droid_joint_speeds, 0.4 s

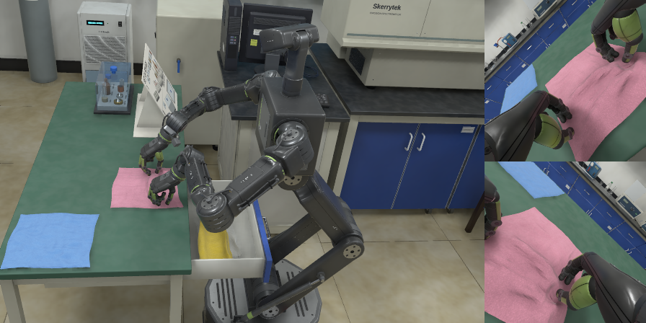R joints 51 39 -66 111 34 -79 57, 480 -121 816, -6 0 -100, 99 14 -6, 14, tips 15 32 124, 24 61 125, 6 61 125, -10 40 66, -21 39 60. L joints 64 34 -86 117 32 -82 79, 438 65 815, -4 0 -100, -99 11 4, 14, tips 15 -32 124, 24 -61 125, 7 -61 125, -10 -40 66, -21 -39 59. Torso joints 383. Base. Camera 423 1470 1918, -15 -82 -55, -99 12 9

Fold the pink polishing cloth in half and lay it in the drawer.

[-0.05, 0.04, 0.00, 0.14, -0.04, -0.06, 0.07, 0.86, 0.004, 0.005, 0.000, 0.000, 0.000, 0.000, 0.000, 0.000, 0.000, 0.000, 0.000, 0.000, 0.000, 0.000, 0.000, -0.02, 0.02, -0.01, 0.08, -0.03, -0.05, 0.04, 0.86, 0.000, 0.000, 0.000, 0.000, 0.000, 0.000, -0.003, 0.000, 0.000, 0.000, 0.000, 0.000, 0.000, 0.000, 0.000, 0.000, 0.000, 0.000, 0.000]
